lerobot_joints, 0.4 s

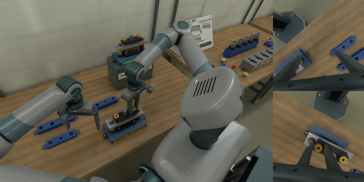R joints 109 28 -100 131 -78 79 94, 421 -82 151, 0 0 -100, -11 99 0, 38. L joints 98 43 -84 125 101 -96 -139, 481 180 177, 0 0 -100, 67 74 0, 128. Torso joints 694. Base. Camera 29 303 862, 48 -49 -72, -68 -73 5
{"right_j1.pos": 108.8, "right_j2.pos": 28.2, "right_j3.pos": -100.0, "right_j4.pos": 130.9, "right_j5.pos": -77.9, "right_j6.pos": 78.9, "right_j7.pos": 93.8, "right_grip.pos": 30, "left_j1.pos": 97.9, "left_j2.pos": 42.9, "left_j3.pos": -84.4, "left_j4.pos": 124.8, "left_j5.pos": 101.1, "left_j6.pos": -95.6, "left_j7.pos": -139.5, "left_grip.pos": 100, "t1.pos": 693.9, "forward.pos": 0.0, "left.pos": 0.0, "turn_left.pos": 0.0}

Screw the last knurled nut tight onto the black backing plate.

{"right_j1.pos": 105.2, "right_j2.pos": 28.6, "right_j3.pos": -95.8, "right_j4.pos": 131.0, "right_j5.pos": -79.1, "right_j6.pos": 82.9, "right_j7.pos": 38.1, "right_grip.pos": 30, "left_j1.pos": 97.9, "left_j2.pos": 42.9, "left_j3.pos": -84.4, "left_j4.pos": 124.8, "left_j5.pos": 101.1, "left_j6.pos": -95.6, "left_j7.pos": -139.5, "left_grip.pos": 100, "t1.pos": 694.0, "forward.pos": 0.0, "left.pos": 0.0, "turn_left.pos": 0.0}
